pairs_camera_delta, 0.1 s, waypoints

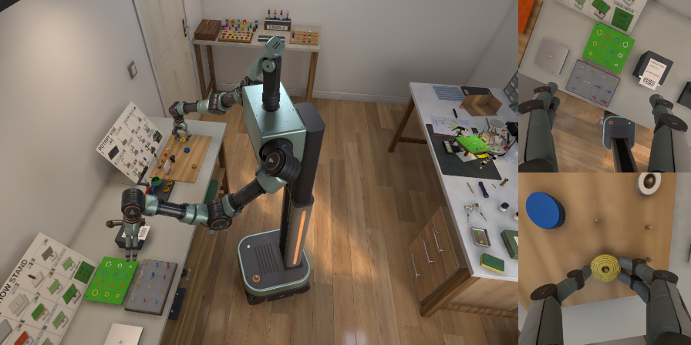R -486 -217 1997, -2 65 76, -95 -24 18, 36, tips 0 -27 145, 12 27 146, -12 26 146. L -484 258 1185, -29 68 67, -24 -73 64, 126, tips 0 75 145, 12 -74 147, -12 -74 147. Base. Camera 1384, 0 -66 -75

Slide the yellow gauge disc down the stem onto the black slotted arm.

R: position x=-1 y=-9 z=-10 rotation rx=-0.5 ry=-0.1 rz=+0.0 grip=-14 thumb thumb_x=+0 thumb_y=+11 thumb_z=-3 index index_x=+0 index_y=-9 index_z=-2 middle middle_x=+0 middle_y=-7 middle_z=-2 | L: position x=+0 y=+0 z=+0 rotation rx=+0.4 ry=+0.7 rz=-0.5 | base forward=-1 left=-1 turn_left=+0.0
